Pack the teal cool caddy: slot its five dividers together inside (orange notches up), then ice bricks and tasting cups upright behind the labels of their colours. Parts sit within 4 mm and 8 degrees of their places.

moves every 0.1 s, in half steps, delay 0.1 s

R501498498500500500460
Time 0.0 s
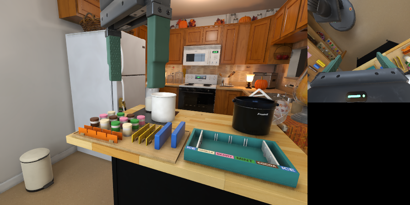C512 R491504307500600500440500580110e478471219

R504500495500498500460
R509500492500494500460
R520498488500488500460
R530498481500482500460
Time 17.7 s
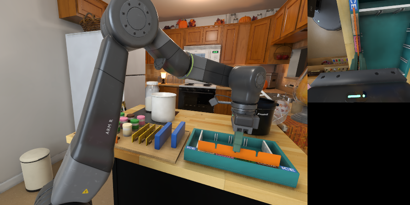C512 R568564364499600501540500592004e485477337

R498514499
R500500500500500500500
R498500499
R498500499
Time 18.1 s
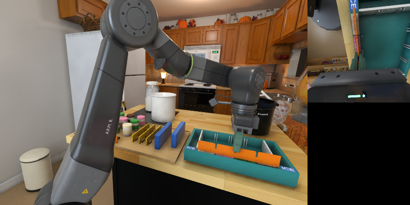C512 R569564364500600501540499592003e485477337

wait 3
R498500499500500500510
R498500499498500499509
hold
hold
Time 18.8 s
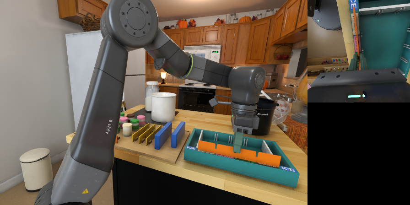C512 R569564363500600500540500592013e485477337

hold
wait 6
R498506499
R498512499500500500488
R498510499
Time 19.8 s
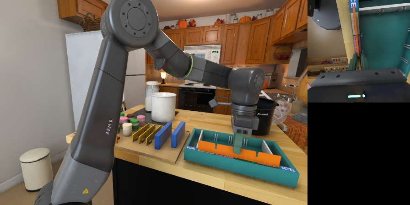C512 R569565363500600500540500592003e485477337

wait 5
R497496500
R497482500
R498460499
R500444503
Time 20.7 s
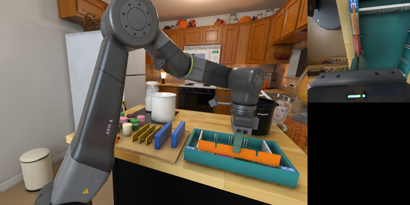C512 R569564364500600500540500592003e484477337

R512444533
R526452564
R536472584
R540492592
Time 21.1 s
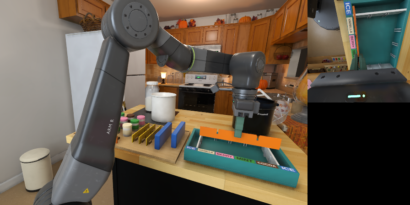C512 R572552371500600500540500592003e486478339

R540510592
R534522583
R522534553
R510542523
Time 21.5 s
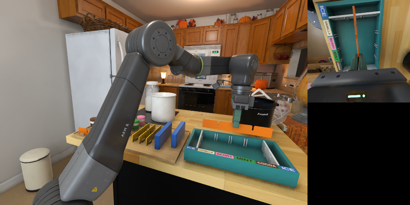C512 R581554391500600499540501592003e497486351

R502534504
R499524502
R498516499
R498512499
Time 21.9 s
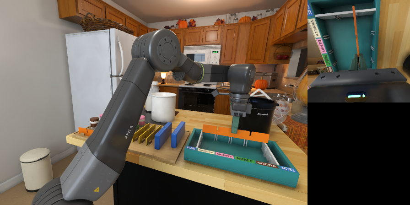C512 R582562394500600500540500592003e500488354

R498506499
hold
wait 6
R497500498
R497504498
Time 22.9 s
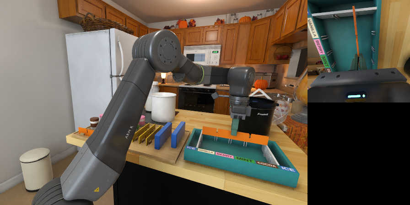C512 R582564394500600500540500592003e500488354

R497508498
R498510499
R498508499
R498508499
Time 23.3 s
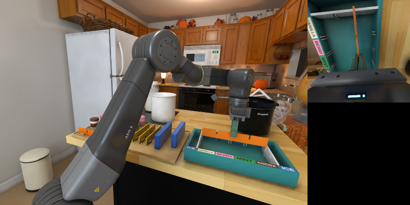C512 R582565394500600500540500592003e500488354

R498510499
R498508499
hold
hold
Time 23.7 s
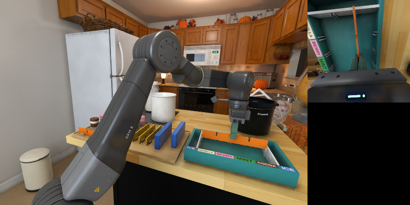C512 R582568394500600500540500592003e500489354

hold
R498502499
R498506499
R498508499
R498510499
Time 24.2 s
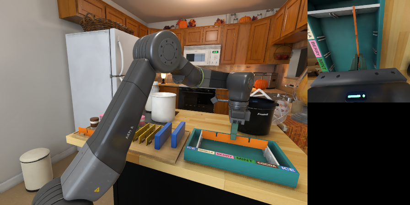C512 R582569394500600500540500592003e500489355

R498510499
R498510499
R498510499
R498510499
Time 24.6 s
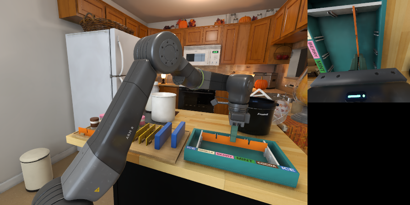C512 R582571394500600500540500592003e501489355

R498510499
R498510499
R498510499
R498510499
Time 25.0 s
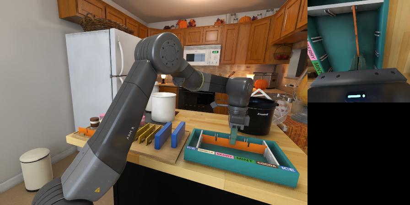C512 R582574394500600500540500592003e501490355

R498506499
hold
hold
R498500499500500500519
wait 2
